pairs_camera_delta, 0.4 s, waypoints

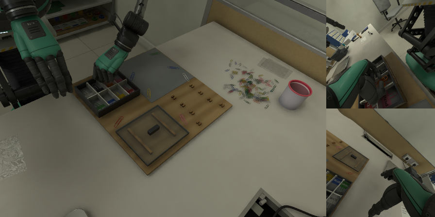R -260 -82 560, -13 64 75, 64 64 -43, 96, tips 15 -12 123, 21 106 124, 4 106 125, -13 107 122, -28 104 102. L -199 -98 808, -15 66 73, 71 -44 55, 1, tips 18 -34 106, 19 -56 108, 7 -45 63, -10 -42 56, -22 -42 51. Camera 609, 13 -64 -75

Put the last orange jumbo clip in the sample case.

R: position x=+0 y=+0 z=+0 | L: position x=+0 y=+0 z=+1 grip=+1 thumb thumb_x=+0 thumb_y=+2 thumb_z=+0 index index_x=+0 index_y=-1 index_z=+0 middle middle_x=+0 middle_y=+0 middle_z=+0 ring ring_x=+0 ring_y=+0 ring_z=+0 little little_x=+1 little_y=+0 little_z=+0
